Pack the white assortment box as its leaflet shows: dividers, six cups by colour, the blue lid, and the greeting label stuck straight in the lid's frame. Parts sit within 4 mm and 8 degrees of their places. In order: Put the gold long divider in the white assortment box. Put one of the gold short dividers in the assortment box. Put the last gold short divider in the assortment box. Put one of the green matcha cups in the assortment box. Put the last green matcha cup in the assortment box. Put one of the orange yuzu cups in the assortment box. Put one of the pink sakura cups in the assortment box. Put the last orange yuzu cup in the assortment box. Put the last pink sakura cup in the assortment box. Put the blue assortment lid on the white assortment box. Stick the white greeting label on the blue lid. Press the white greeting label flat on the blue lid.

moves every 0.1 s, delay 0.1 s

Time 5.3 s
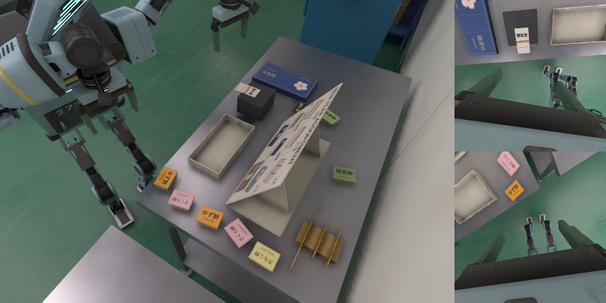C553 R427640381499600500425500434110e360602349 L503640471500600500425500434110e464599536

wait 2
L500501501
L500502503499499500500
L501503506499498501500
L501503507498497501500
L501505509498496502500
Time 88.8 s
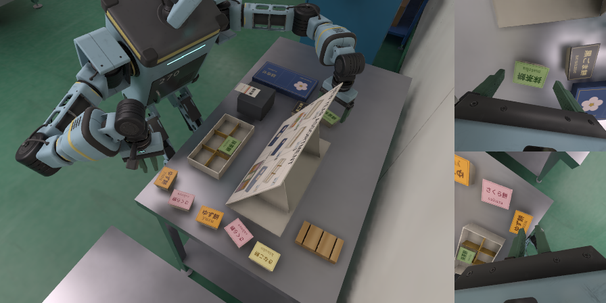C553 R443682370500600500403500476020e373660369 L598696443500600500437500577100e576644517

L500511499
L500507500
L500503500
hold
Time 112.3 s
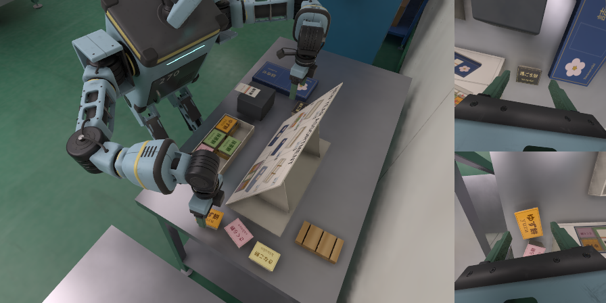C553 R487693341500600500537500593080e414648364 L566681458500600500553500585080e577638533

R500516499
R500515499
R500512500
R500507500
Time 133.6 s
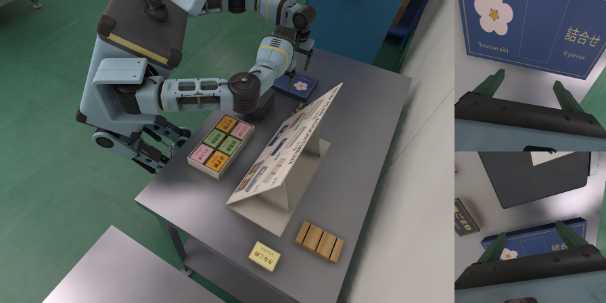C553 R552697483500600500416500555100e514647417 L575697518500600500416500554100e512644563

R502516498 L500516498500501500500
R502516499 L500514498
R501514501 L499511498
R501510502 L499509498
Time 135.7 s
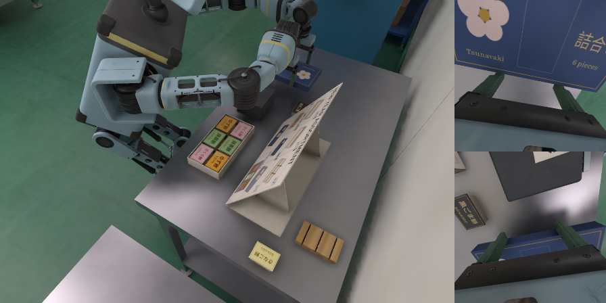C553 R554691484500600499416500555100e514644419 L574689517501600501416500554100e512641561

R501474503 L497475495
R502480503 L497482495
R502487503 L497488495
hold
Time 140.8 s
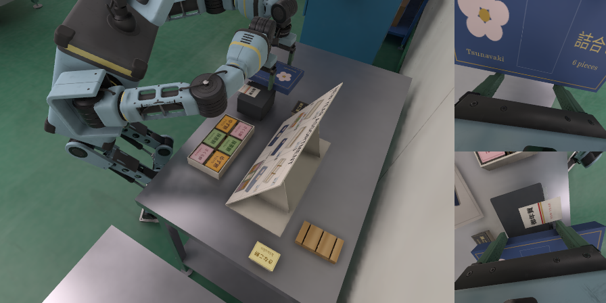C553 R530681467499600499417500556100e488638404 L551680500501600501417500555100e488636544

B493495499
B492495500
B491495499
B491495499
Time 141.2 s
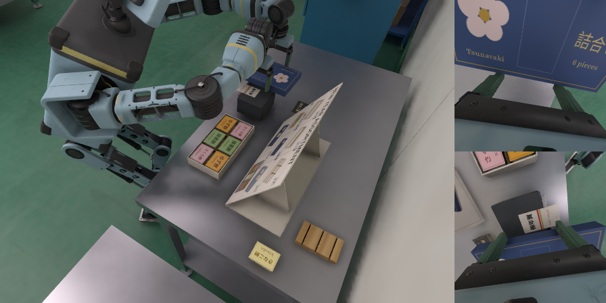C553 R527681465499600499417500556100e485638402 L548680497501600501417500556100e486636542

B491495499
B492495500
B492495499
B492495499
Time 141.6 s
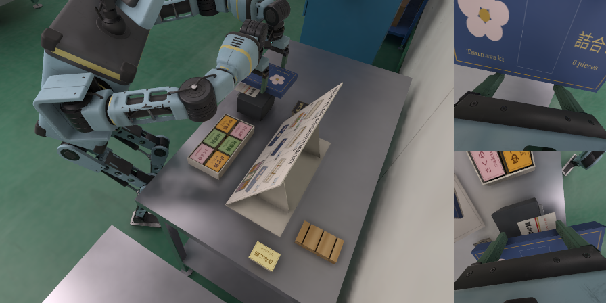C553 R523681462499600499417500556100e481638400 L544679495501600501417500556100e482636540

B493496499
B494497500
B496497500
B497498500
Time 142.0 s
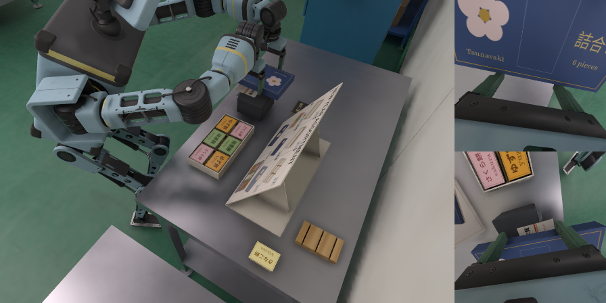C553 R519681460499600499418500557100e478638398 L540679493501600501417500556100e479636538

hold
hold
B499499500
B497498500
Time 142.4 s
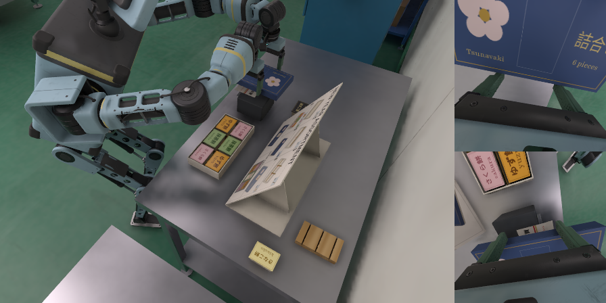C553 R519681460499600499418500557100e477638397 L540679492501600501417500556100e478636537

B496497499
B495497499
B494497499
B493496500
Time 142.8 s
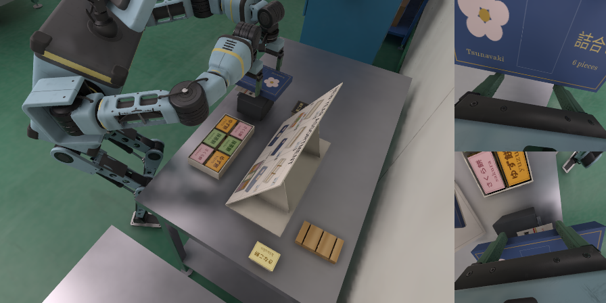C553 R517681459499600499418500557100e475638396 L538679491501600501417500556100e477636536

B492495500
B491495499
B491495499
L497500495 B491494499
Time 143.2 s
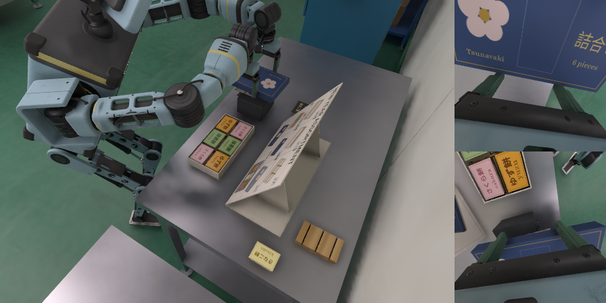C553 R514681457499600499418500557100e472638394 L535680489501600501417500556100e474636534

B491494499
B492495499
B492496499
B493496500
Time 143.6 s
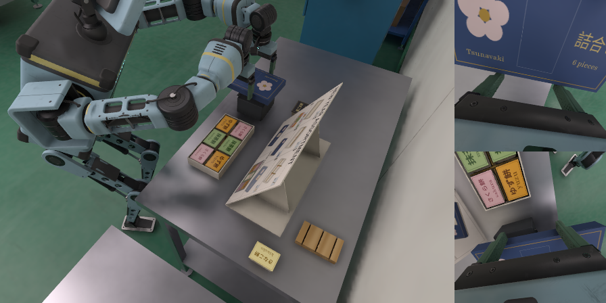C553 R510681454499600499418500557100e468638392 L531679486501600501418500557100e470636532

B494496500
B496497500
B497498499
hold
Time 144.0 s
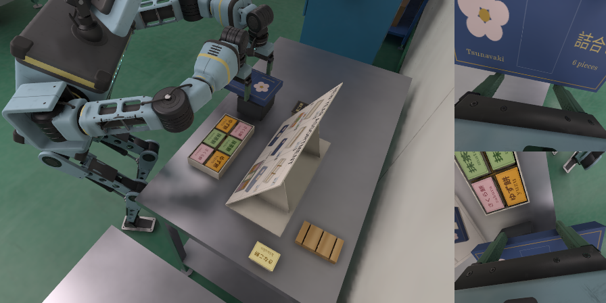C553 R507681452499600499418500557100e465638390 L528679485501600501418500557100e467636530

B499500500
B498499500
B497498500
B496498500
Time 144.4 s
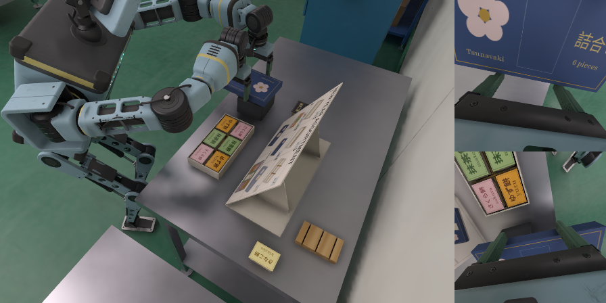C553 R507681452499600499418500557100e464638390 L528680484501600501418500557100e467636530

B495497500
B494496499
B493496499
B492496499
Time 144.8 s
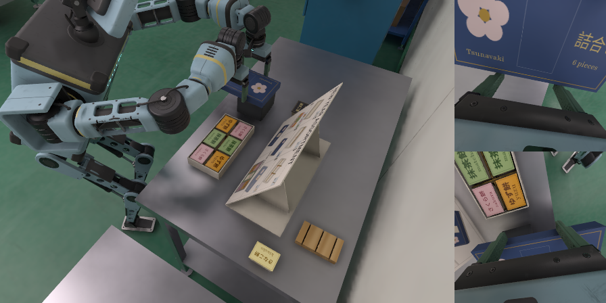C553 R505681451499600499418500557100e462638388 L526680483501600501418500557100e465636528

B492495499
B491494499
B491494499
B491495500
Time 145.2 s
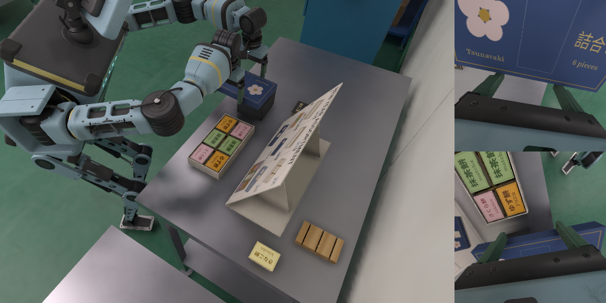C553 R501681448499600499418500558100e458638386 L522680481501600501418500557100e461636526

B492495500
B493496499
B494496499
B494497499
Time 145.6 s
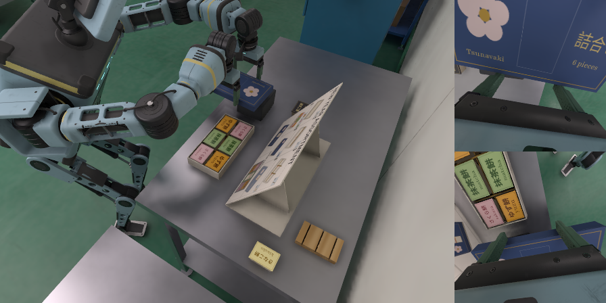C553 R497681446499600499418500558100e454638384 L519679478501600501418500557100e458636524

B495497500
hold
hold
hold
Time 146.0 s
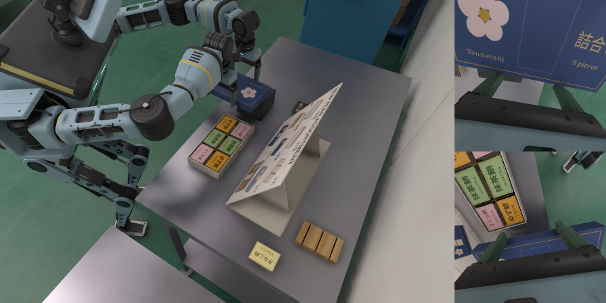C553 R495681445500600499418500558100e452638383 L517679477501600501418500557100e456636523

hold
hold
R501496505 L495498493
R502495505502499499500 L493497491498501501500
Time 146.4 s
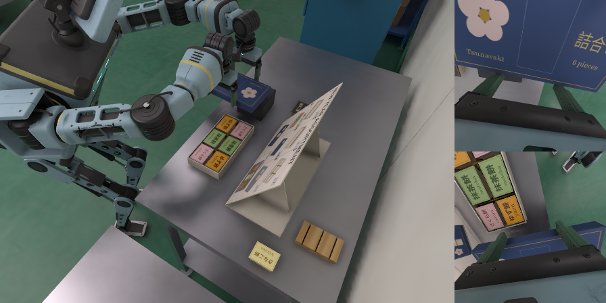C553 R496681445499600499418500558100e453638383 L517680477501600501418500557100e456636523

R504495499502494498500 L489497487498496501500
R506496490502489498500 L485498482498490501500
R508497482502483499500 L481499477498485501500
R510498479502480499500 L479499474498482501500
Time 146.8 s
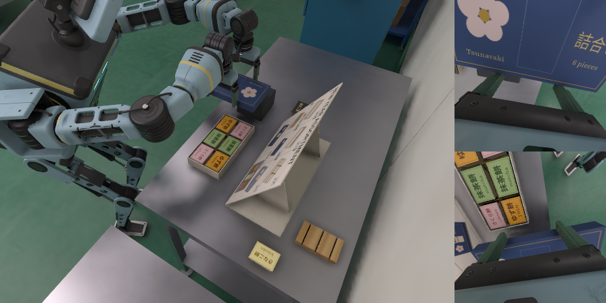C553 R496680442500600499414500551100e452638380 L515679475501600501413500550100e456635524

R511499479502479499500 L478500472498481501500
R511499480502479499500 L478500471498480500500
R510498481501479499500 L477500470498480500500e500496496
R510498482501479499500 L477499469497481500500
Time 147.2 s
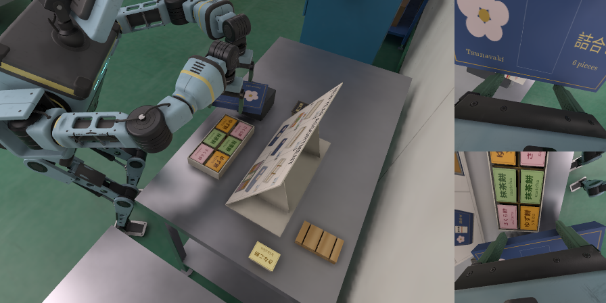C553 R500680430500600499402500522100e452638372 L507678468500600502402500521100e456635523

R510498483502479499500 L478499468497481500500
R510499485502479500500 L478500467498480500500
R510499486502479500500 L479500466498480500500
R509499487501479500500 L479499465497481499500
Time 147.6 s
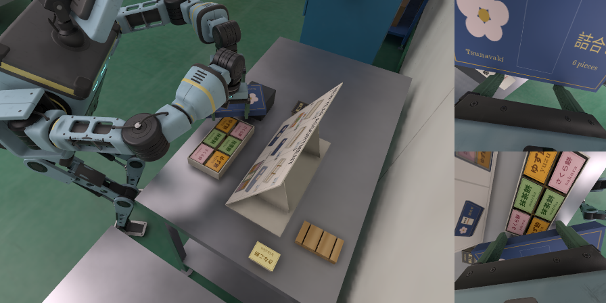C553 R504680419501600499401501490100e451638366 L499678458500600501401500489100e456634520

R508499488501479500500 L480499464497481499500
R507499490501479500500 L480499464498481499500e500494480
R506500491502479500500 L481499463498481500500
R506499491501479501500 L482498462498481499500
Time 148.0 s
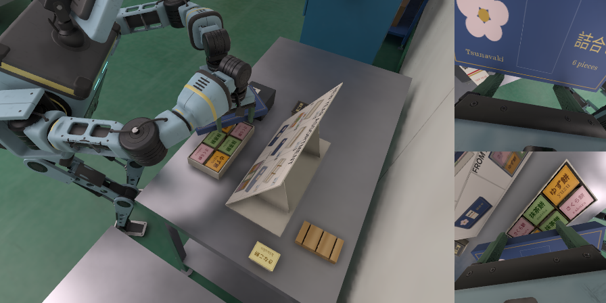C553 R508680411501600499409501459101e450639362 L491678447499600501409500458101e457633514

R506499492501479501500 L483498462498480499500
R504500494501479500500 L484499462498481499500
R503500494501480500500 L485500462498481499500
R502501495501481501500 L487500463498482499500
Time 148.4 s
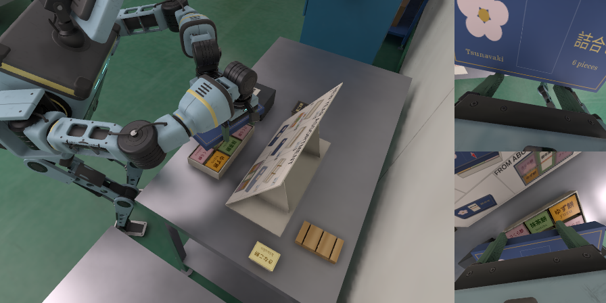C553 R511680404501600500426501432101e449639360 L484678433499600501427500432101e456632504

R501505497501484501500 L490504468498486499500
R500510500501489500500 L494509475498490499500e497501481
R499514503501494500500 L497514484498495499500
R499515505501498501500 L499515490
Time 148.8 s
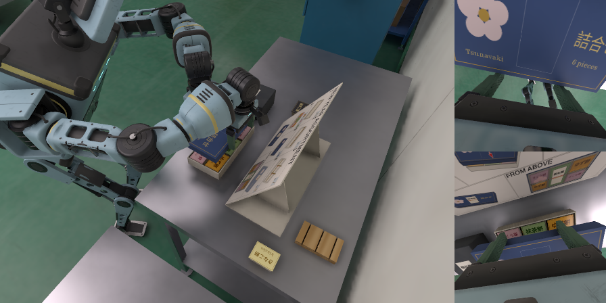C553 R513682400501600500445500416101e449640358 L479680422499600501446500416102e455632494

R498514506501500501500 L500514494
R498509506 L501509495
R498505506
hold
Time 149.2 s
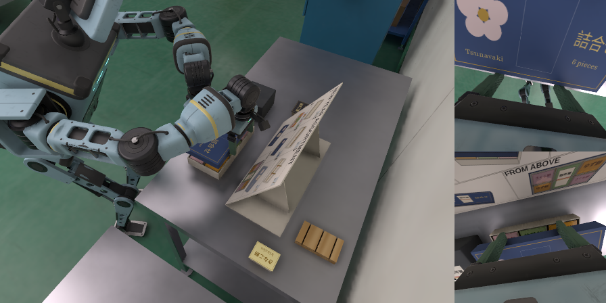C553 R513687400501600500448500415102e449643358 L479686421499600501448500414102e456635493

R497500506
hold
hold
R499504505503501501500 L499502496500502500500
R500508504504500502500 L498504496502502501500
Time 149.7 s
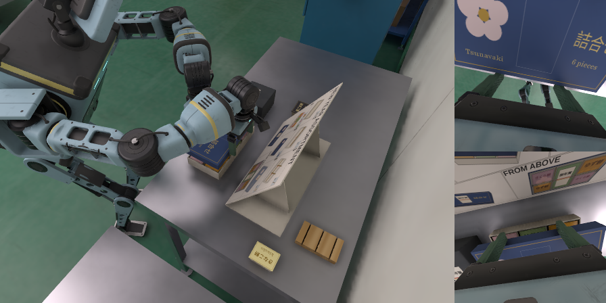C553 R513688400501600500448501415102e449643358 L479686420499600501449500414102e456635493

R500512501506500504500 L499504494504502502500
R500512499508501504500 L501503493506502503500
R500513499507501503500 L501506494505501502500
R500514501505501502500 L500509496503501501500
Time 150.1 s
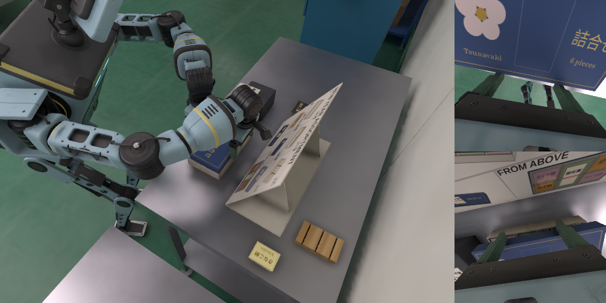C553 R513693399497600508448506415101e449646357 L479688419495600508448505415101e454636487

R500513503 L500511498
R500511503 L501510499
R500507503 L502506501
R501502505 L503503502
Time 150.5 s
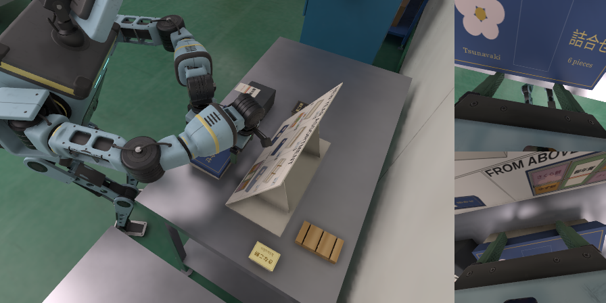C553 R513698400496599511448507415101e449649356 L478692418494599510448506415101e454638484

R502500506 L503501504500501500500
R502500506 L503500504
R501500505500500501500 L503501503499501501500
R501501504499500501500 L502502502498501501500
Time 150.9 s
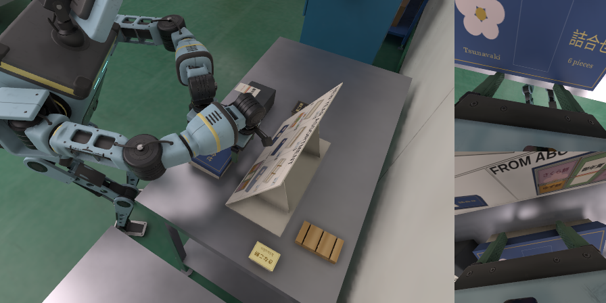C553 R514698401495599511447507415100e449650358 L479693420494599510448506415100e454639485

R500502504498499501500 L502502502498501501500
R500503504498499501500 L502503502497501501500
R499503503498500502500 L501503502497500501500
R498502504498500502500 L501503502497500501500
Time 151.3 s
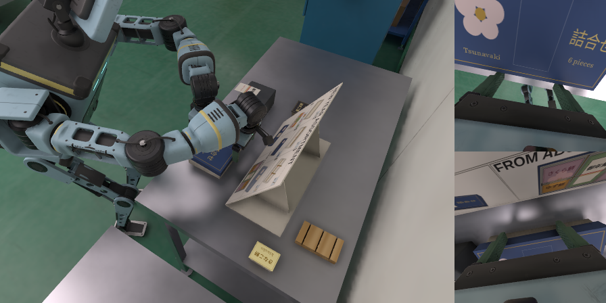C553 R515700402494599508448504415100e450649362 L480694421492599507448502415100e455640488

R497501504 L499501502498501501500
R496499504 L498500502
R495498503500500500500 L497499502499501500500
R495498503499500500500 L497500502499501499500e501497507
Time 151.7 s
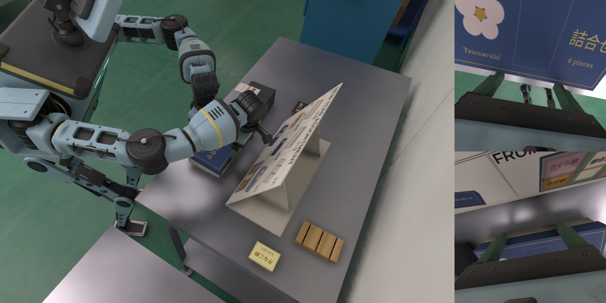C553 R514700403492600506447501415100e450649363 L479694422491599505448500415100e456641490

R496498503499500498500 L497502501498501498500e501496509
R496498503498500497500 L498503501498501497500
R497498502498500497500 L499504500497501496500
R497499502498499497500 L499506500497501496500
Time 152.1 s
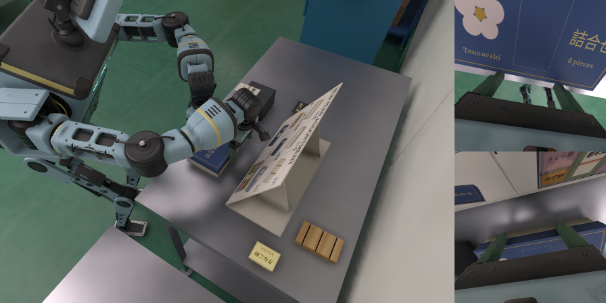C553 R513699404496600503447501415100e450649361 L478695423494600503447499415101e456640493

R498501503498499496500 L499507500497501496500
R498503502499500497500 L500508500498501496500
R498506502 L501508500
R499507502500500500500 L501508499
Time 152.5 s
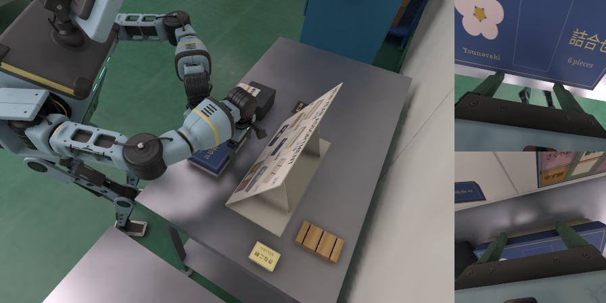C553 R512700404501600501447501415100e449649359 L477699423499600500447499415100e457641497

R499507502 L502507499
R499506502 L501506500
R499504502 L501504499
hold
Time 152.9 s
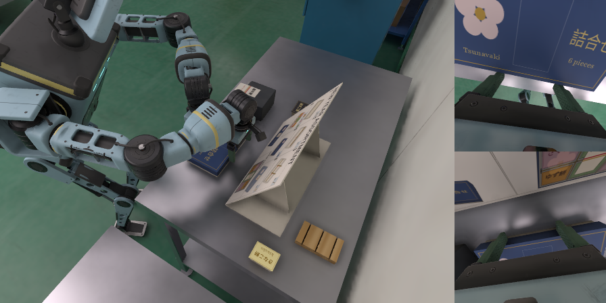C553 R512703404501600501447501415100e449651359 L477701423500600500447500415100e457642497

hold
R501502500 L499501501
R503498499 L497498502
R504483497 L496485503
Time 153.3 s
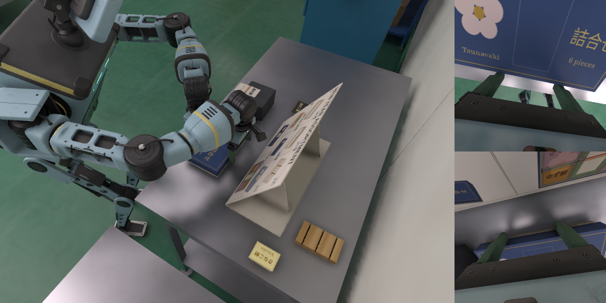C553 R513703404501600501447501415100e449651359 L477702423500600500447500415100e457643497

R503466497500501500460 L496469503499500500500
R500459497500505500460 L498460504499498501500
R497462497500511500460 L501460505497495502460e499478508
R495473495500522500460 L505468510494490503460
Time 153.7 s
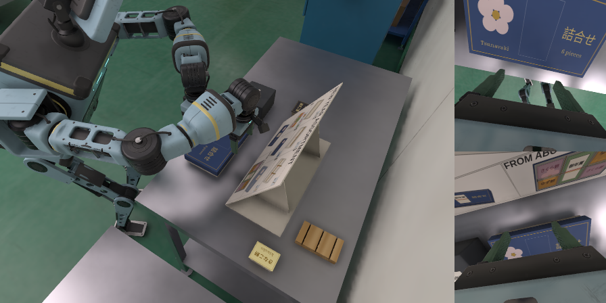C553 R513689403501600501443501418078e450645360 L476688424499600498449498414100e457638499

R492484493500531501460 L507479516491486504460
R490493493501537501460 L510490521488481505460
R489498492501540501470 L512497524486477506462
R489501491501542501500 L513499525484476505500
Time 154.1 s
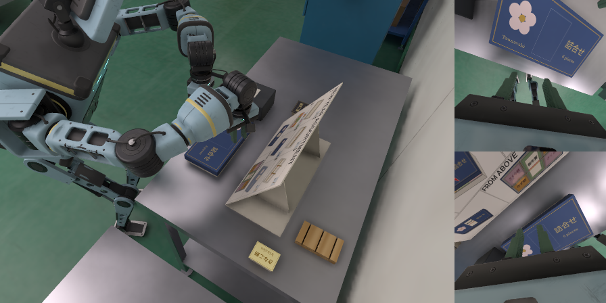C553 R510683400501600501412501453020e448641356 L479680432495598483471482406046e457635511

R489501491501543501500 L514500525483476503500
R489500491501543501500e494498486 L515499526484476501500
R489500492500543501500 L515499526484476499500
R490502492500539500500 L516498526484476498500
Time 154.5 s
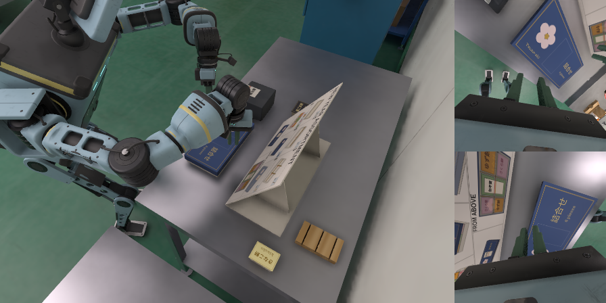C553 R505683396500600501401500514012e446642349 L485680443503591459506459409030e455641532

R491506493501533501500 L516500527484476497500
R495507496501520500500 L518498528484476495500
R498509499500508500500 L517498528484476493500
R499507500 L518497529485476492500e476509536
